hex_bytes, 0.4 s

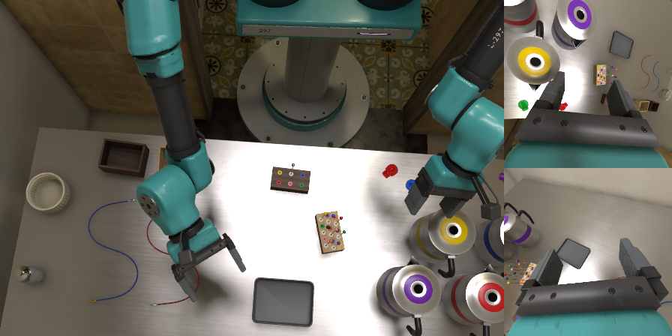R -76 1017 68, 47 45 -76, -85 2 -52, 94. L 334 992 202, -30 80 -53, -94 -34 2, 70. Camera 1230, -1 96 27, 100 1 0

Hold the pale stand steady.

8185DD99BAA88ED61500077D91E94D6E6820945416
